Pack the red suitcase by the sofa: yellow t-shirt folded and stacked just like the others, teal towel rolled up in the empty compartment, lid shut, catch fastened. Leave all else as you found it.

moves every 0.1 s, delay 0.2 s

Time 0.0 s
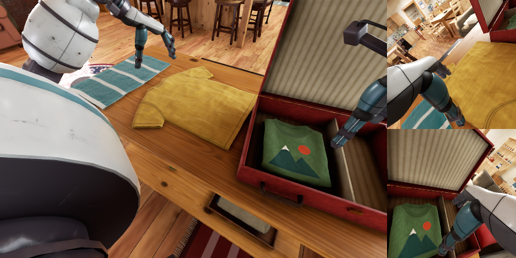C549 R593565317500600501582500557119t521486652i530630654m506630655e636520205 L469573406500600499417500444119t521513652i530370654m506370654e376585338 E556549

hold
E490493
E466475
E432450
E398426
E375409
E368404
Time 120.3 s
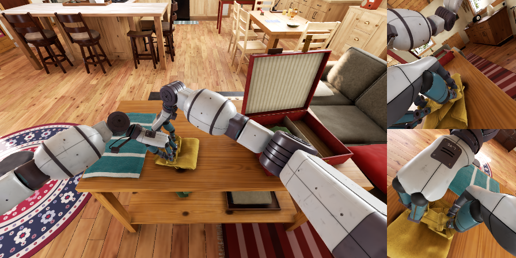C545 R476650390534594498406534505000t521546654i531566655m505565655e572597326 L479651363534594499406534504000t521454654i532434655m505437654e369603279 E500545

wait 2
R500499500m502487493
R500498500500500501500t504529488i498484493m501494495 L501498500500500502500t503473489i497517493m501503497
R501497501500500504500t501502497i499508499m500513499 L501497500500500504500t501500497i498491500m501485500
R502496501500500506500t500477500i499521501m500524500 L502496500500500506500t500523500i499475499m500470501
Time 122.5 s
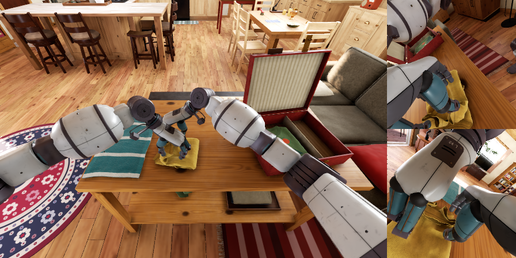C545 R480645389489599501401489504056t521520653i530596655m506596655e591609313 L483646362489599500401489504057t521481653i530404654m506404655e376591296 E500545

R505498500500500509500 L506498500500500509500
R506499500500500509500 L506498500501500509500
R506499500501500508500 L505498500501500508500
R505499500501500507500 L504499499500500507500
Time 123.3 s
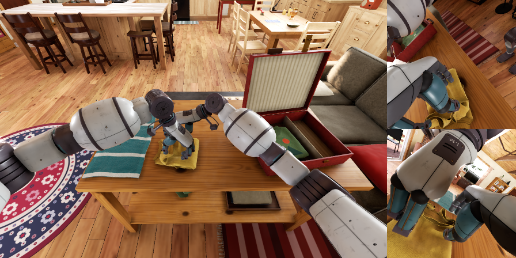C545 R483643389467594501406467504056t521520653i530596655m506596655e595617305 L486645362467594502406467504057t521481653i530404654m506404655e385588306 E500545

hold
hold
hold
R500502499500500501500 L500502501
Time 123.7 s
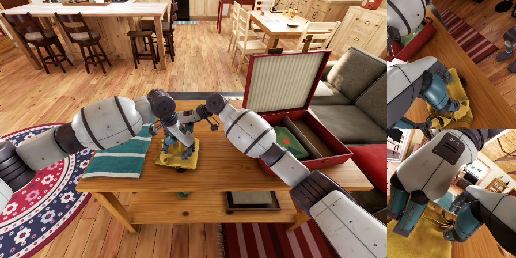C545 R483643389466594501406466504056t521520653i530596655m506596655e595617305 L486645362466594501406466504057t521481653i530404654m506404655e385588307 E500545

R500504499 L498504501
R500508498500500501500 L496507502500500501500
R499508499500500501500 L495508504500500502500
R497510498500500502500 L493509504500500502500
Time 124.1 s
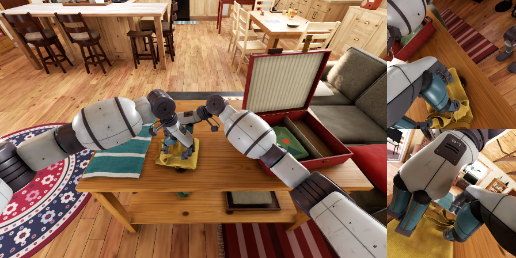C545 R483645389465594501406465504056t521520653i530596655m506596655e595618304 L485646363465594501406465504057t521481653i530404654m506404655e385588306 E500545

R496510499500500502500 L492509504500500502500
R494510499 L489508503
R492508499500501501500 L489507503
R489506499 L487506502e492496496
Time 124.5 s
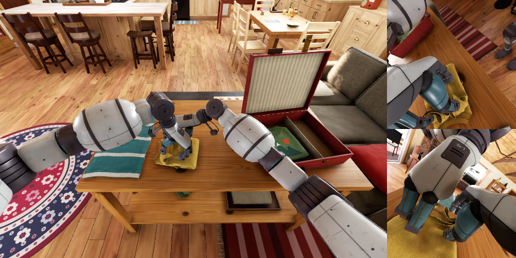C545 R482648388463593501407463504056t521520653i530596655m506596655e594620303 L482649364463593501407463504057t521481653i530404654m506404655e385589306 E500545

R488505500 L487505501
R487502500 L486502501
R486501500 L486502501
R486501500 L486501501
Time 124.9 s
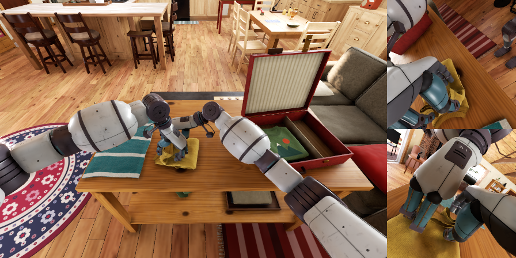C545 R477651388463593501407462505056t521520653i530596655m506596655e591621303 L477651365463593501407463504057t521481653i530404654m506404655e381588304 E500545

R486500501e493497506 L486500501
R486500501 L486500501
R486500501 L486500501
R486501500 L486500500
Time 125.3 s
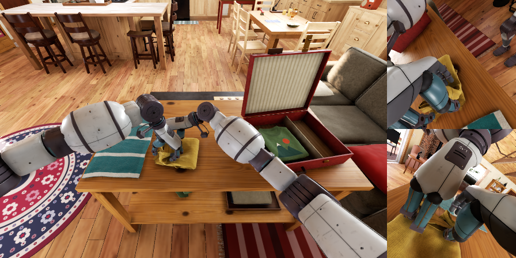C545 R471651388463593501407463505056t521520653i530596655m506596655e587621305 L471651365463593502407463504057t521481653i530404654m506404655e378587301 E500545

R486500501 L486500500
R486499501 L486499501
R486500501 L486500501
R486501501 L486500501
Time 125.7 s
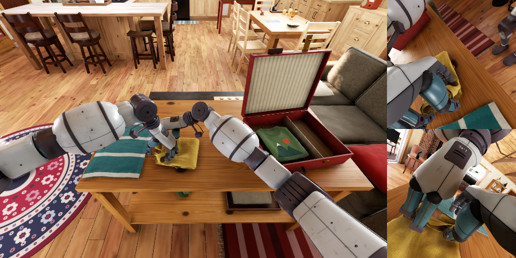C545 R466651388463593501407463505056t521520653i530596655m506596655e584621305 L466651365463593501407463504057t521481653i530404654m506404655e375586299 E500545

R486500501 L486501500
R486500500 L486501501
R486500500 L486501501
R486501501 L486500501
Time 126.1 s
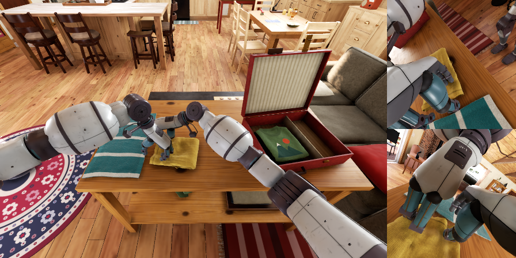C545 R460651389463593501407463505056t521520653i530596655m506596655e579621307 L460652366463593502407463504057t521481653i530404654m506404655e372585296 E500545

R486500501 L486500500
R486501500 L486501500
R486501500 L486501500
R486501501 L486500501
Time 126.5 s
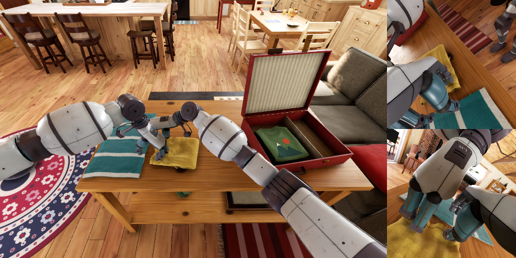C545 R454651389463593501407463505056t521520653i530596655m506596655e574620308 L454652366463593501407463504057t521481653i530404654m506404655e369584294 E500545

R486500501 L486500501
R486500501500500499500 L486500501e492494494
R487498501500500498500 L486498500500500498500
R488494501500500496500 L488494500500500496500
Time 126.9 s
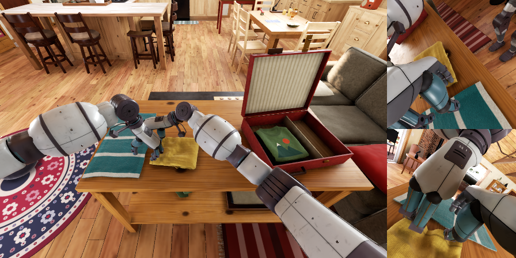C545 R449651389463593501407463505056t521520653i530596655m506596655e570620309 L449652366463593501407463504057t521481653i530404654m506404655e366583291 E500545

R490490501500500495500 L490491499500500495500
R492487501500500494500 L492488500500500495500
R494487501500500495500 L493487500500500495500
R495488501500500496500 L495489500500500496500
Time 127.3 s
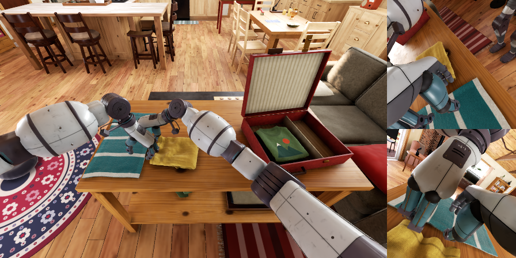C545 R445648390469595501405469505056t521520653i530596655m506596655e567616313 L445649366469595502405469504057t521481653i530404654m506404655e362581287 E500545

R496490501500500497500 L496491500500500497500
R497491501 L498493499499500498500
R498495500500500499500 L499495500499500498500
R499498500 L499497500
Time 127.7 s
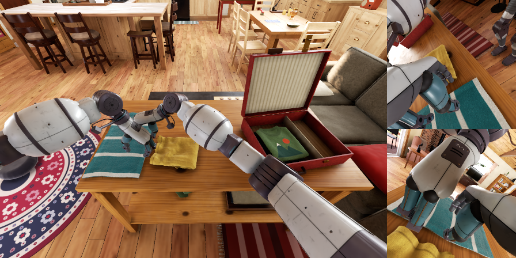C545 R443644390473596501404473505056t521520653i530596655m506596655e565612316 L443645366473596501404473504057t521481653i530404654m506404655e360579285 E500545

hold
hold
hold
R507497500500501499500t500504500i500496500m500496500 L499497500t500496500i500503500m500504500
R515494500499503498500t500505500i500495500m500495500e516495502 L498494500500500499500t500494500i500505500m500505500
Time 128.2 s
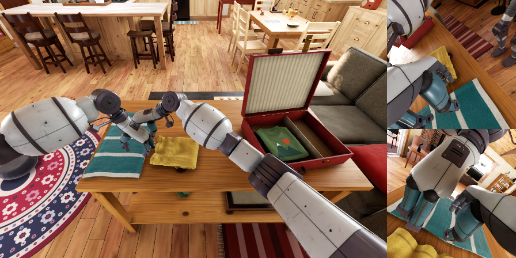C545 R443643390474597501404474505056t521520653i530596655m506596655e565612316 L443644366474597501403474504057t521481653i530404654m506404655e360579285 E500545

R525489500499505496500t500505500m500495500 L497490501500499498500m500505500
R531486500499506496500t500507499i500495499m500498499 L496487501500499497500t500498500i500501500m500501500
R538483500499508495500t500501500i500499500m500499500 L495485501500498496500t501491498i500505499m500503499
R542483499499509494500 L495484501500498495500t500499500i500500501m500501500
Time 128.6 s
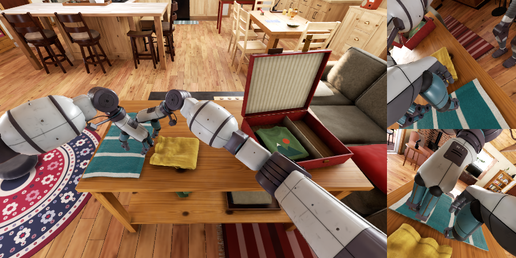C545 R452640390478598502403478511045t521525653i530590655m506591654e573610317 L442641366477597501403477503047t521475653i530408654m506408655e359578284 E500545

R542485499499512494500 L496486502500498495500t500494499i500504500m500503500
R540489498498514494500t500499500 L498490503500498496500t499504501i500499501m500500501
R538493497497516495500 L500493505500497497500
R535493496497518496500 L501494506500496498500m500499500
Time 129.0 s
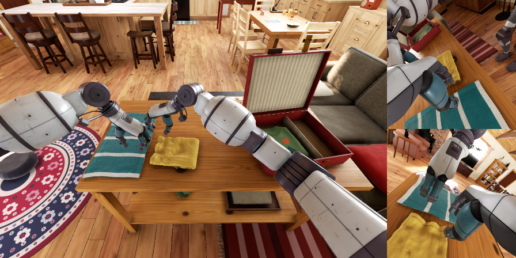C545 R466635390485599504404485524045t521525653i530590655m506591655e584609316 L441636367482598501402482501040t522471653i530411655m506410654e357577282 E500545

R533495494498519496500 L502495507500497498500
R531495492498518497500 L504496507500497498500
R530496491498518497500 L505496508500497498500
R529497491497519497500 L505497509500496499500
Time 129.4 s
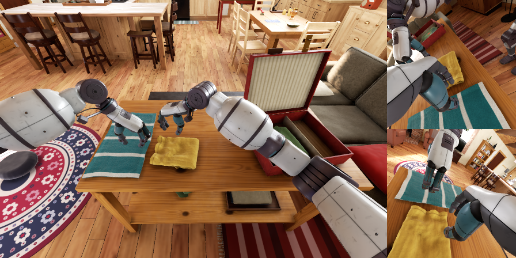C545 R482632388492600503414492550045t521525653i530590655m506591655e599609310 L442633369486599500401486496045t521475653i530410655m506410655e357577283 E500545

R526497491498519496500 L505497510500497498500e503498506
R523498490498518496500 L506498511500497498500
R520499491498518496500e510501494 L506498511500497498500
R518498492497519497500e507501495 L506499511500496499500
